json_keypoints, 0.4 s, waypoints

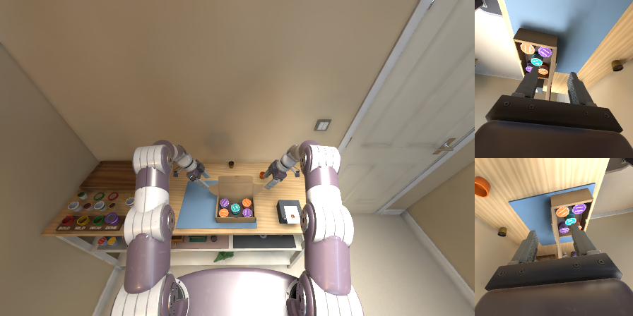R 568 -159 220, 0 47 -88, -100 0 0, 66. L 569 164 219, 0 -46 -89, 100 0 0, 58. Base. Camera 28 0 904, 72 0 -69, 0 -100 0
{"right": {"points": [567.4, -214.5, 325.8, 610.9, -158.6, 219.8, 524.9, -158.5, 219.5]}, "left": {"points": [568.7, 218.5, 326.1, 607.8, 163.8, 219.4, 530.0, 163.6, 219.4]}, "base": [0.0, 0.0, 0.000]}

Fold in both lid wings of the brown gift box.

{"right": {"points": [569.9, -225.2, 315.7, 608.0, -136.9, 234.5, 532.4, -136.7, 234.4]}, "left": {"points": [572.2, 207.7, 292.7, 607.6, 153.3, 186.0, 538.8, 152.5, 185.8]}, "base": [-0.2, -0.1, 0.000]}
